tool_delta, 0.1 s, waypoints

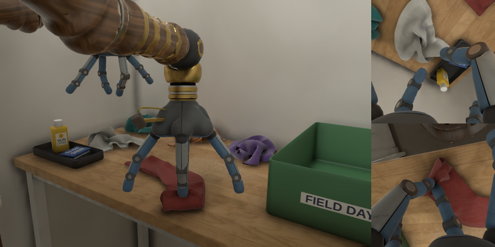R -6 287 598, 0 99 -15, 4 15 99, 0, tips 0 -9 181, 116 0 177, 0 9 183, -116 0 177. L -231 140 993, 0 100 0, 69 1 -72, 41, tips 0 30 179, 146 0 158, 0 -30 179, -144 0 160. Base. Camera 339, 0 25 97, 100 0 0

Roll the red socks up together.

R499503499503501500500t500528481i501500499m500459471r499500501 L500500500499500502499t500500500i500500500m500499500r497500497 B500500500
